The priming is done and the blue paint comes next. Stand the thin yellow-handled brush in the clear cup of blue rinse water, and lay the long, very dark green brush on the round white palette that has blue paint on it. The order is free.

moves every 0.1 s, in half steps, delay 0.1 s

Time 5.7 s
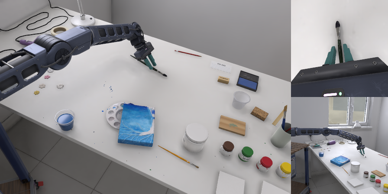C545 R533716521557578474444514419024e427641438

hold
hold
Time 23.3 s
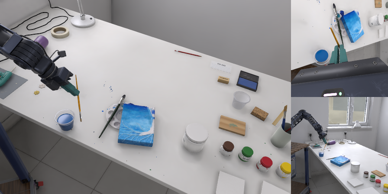C545 R448674418557581509579448467004e300590441

R416510528524520507500
R450510518514512504500
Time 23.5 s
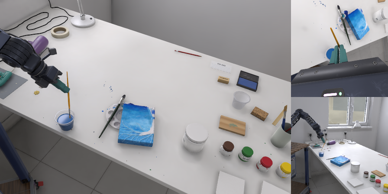C545 R438674422556582512577453456004e290588435

R479506507507506502500
hold
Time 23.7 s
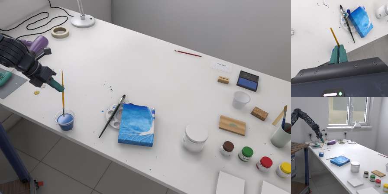C545 R434675423556582513576456452004e284587431

R500500500
hold
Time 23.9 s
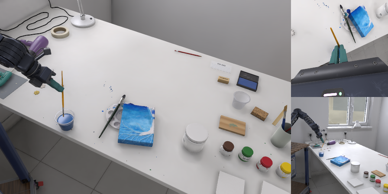C545 R434676423556582513576457451004e284586431

R500502500
R500522500e503520513
R500544500e506538523
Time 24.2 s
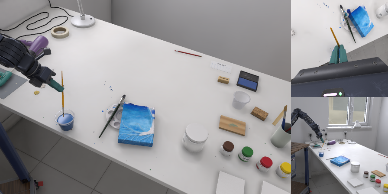C545 R434676423556582513576457451004e284586431

R500562500e508552532
R500568500e510558534
